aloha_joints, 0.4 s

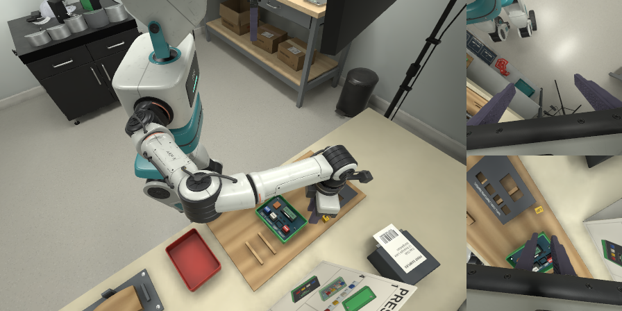R joints 108 53 -109 76 -78 89 25, 528 -384 952, -1 0 -100, -5 -100 0, 28. L joints -9 138 39 101 -38 98 -143, 347 271 1195, 0 0 -100, 0 100 0, 128. Torso joints 336. Base. Camera 342 -722 1662, -7 62 -78, 100 5 -5
[-0.157, 2.417, 0.682, 1.765, -0.661, 1.714, -2.501, 1.00, 1.881, 0.920, -1.898, 1.332, -1.369, 1.553, 0.428, 0.22, 0.336, 0.000, 0.000, 0.000]

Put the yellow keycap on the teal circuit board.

[-0.158, 2.416, 0.682, 1.765, -0.661, 1.714, -2.502, 1.00, 1.786, 0.753, -1.850, 1.091, -1.376, 1.534, -0.149, 0.22, 0.336, 0.000, 0.000, 0.000]
